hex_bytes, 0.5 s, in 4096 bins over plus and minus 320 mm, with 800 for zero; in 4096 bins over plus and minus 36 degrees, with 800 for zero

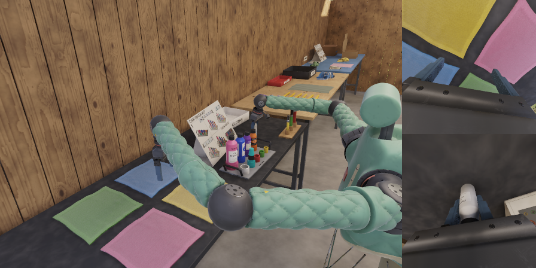R 334 720 1746, -16 98 12, -60 0 -80, 36. L -180 590 1000, 0 100 0, -32 0 -95, 110. Base. Camera 774, -2 39 92, 100 5 0

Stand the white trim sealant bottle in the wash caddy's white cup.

7C181563C800800800B9C800800800800800800000800800800
